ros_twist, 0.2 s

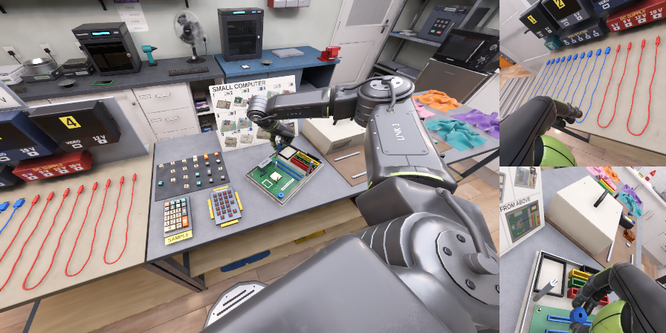R 494 -385 119, 0 0 -100, -9 -100 0, 13, tips 14 33 124, 24 62 125, 6 61 125, -10 43 56, -22 42 51. L 349 470 220, 0 0 -100, -82 -57 0, 96, tips 15 12 123, 21 -106 124, 4 -106 125, -13 -107 122, -28 -104 102. Base. Head -28 48. Camera 92 -36 571, 59 -32 -74, -47 -88 0

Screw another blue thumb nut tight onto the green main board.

right_twist: {linear: {x: -0.010, y: 0.120, z: -0.037}, angular: {x: 0.00, y: 0.01, z: -0.67}}
right_gripper: {position: 0.000}
right_thumb: {thumb_x: 0.002, thumb_y: 0.007, thumb_z: -0.003}
right_index: {index_x: 0.000, index_y: 0.000, index_z: 0.000}
right_middle: {middle_x: 0.000, middle_y: 0.000, middle_z: 0.000}
right_ring: {ring_x: 0.000, ring_y: 0.000, ring_z: 0.000}
right_little: {little_x: 0.000, little_y: 0.000, little_z: 0.000}
left_twist: {linear: {x: 0.000, y: 0.000, z: 0.000}, angular: {x: 0.00, y: 0.00, z: 0.00}}
left_gripper: {position: 0.096}
left_thumb: {thumb_x: 0.000, thumb_y: 0.000, thumb_z: 0.000}
left_index: {index_x: 0.000, index_y: 0.000, index_z: 0.000}
left_middle: {middle_x: 0.000, middle_y: 0.000, middle_z: 0.000}
left_ring: {ring_x: 0.000, ring_y: 0.000, ring_z: 0.000}
left_little: {little_x: 0.000, little_y: 0.000, little_z: 0.000}
cmd_vel: {linear: {x: 0.000, y: 0.000}, angular: {z: 0.00}}
head: {pan: 0.00, tilt: 0.00}
